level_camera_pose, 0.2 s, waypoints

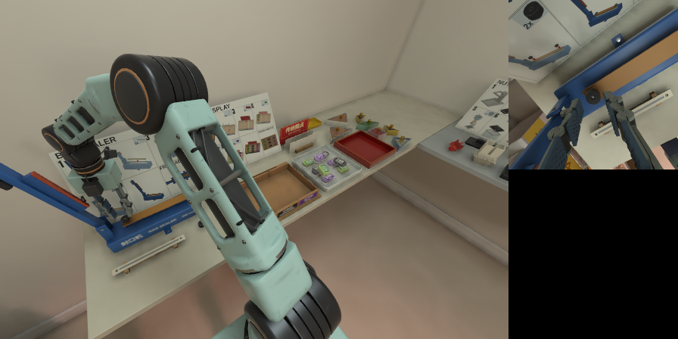R -422 539 392, -2 100 -1, 97 3 24, 36. Base. Camera 673, 0 68 74, 100 0 0
R395635348498600499597503524036 B500500500

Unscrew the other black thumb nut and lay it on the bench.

R394636348497600499598503518036
